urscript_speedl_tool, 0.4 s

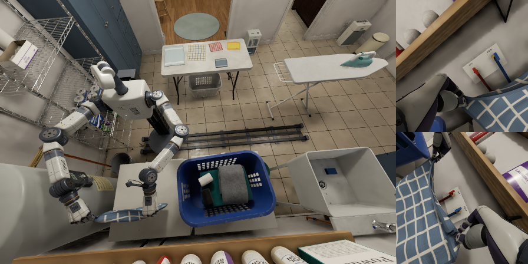R -603 817 -141, 4 85 -52, 73 -38 -57, 0, tips 18 37 125, 17 51 126, 6 45 63, -10 43 56, -22 42 51. L -281 822 -115, 1 90 -43, -9 43 90, 0, tips 15 -41 126, 16 -55 127, 6 -45 63, -10 -43 56, -22 -42 51. Base. Camera 2010, -3 92 40, 100 4 0

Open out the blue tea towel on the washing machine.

speedl(in_tool([-0.002, 0.003, 0.017, -0.01, 0.01, -0.09]), a=5) # right
rq_move(255) # right
set_thumb([0.000, 0.000, 0.000]) # right
set_index([0.000, 0.000, 0.000]) # right
set_middle([0.000, 0.000, 0.000]) # right
set_ring([0.000, 0.000, 0.000]) # right
set_little([0.000, 0.000, 0.000]) # right
speedl(in_tool([-0.001, -0.011, 0.008, -0.01, -0.05, 0.03]), a=5) # left
rq_move(254) # left
set_thumb([0.000, 0.000, 0.000]) # left
set_index([0.000, 0.000, 0.000]) # left
set_middle([0.000, 0.000, 0.000]) # left
set_ring([0.000, 0.000, 0.000]) # left
set_little([0.000, 0.000, 0.000]) # left
set_base([0.000, 0.000, 0.000])
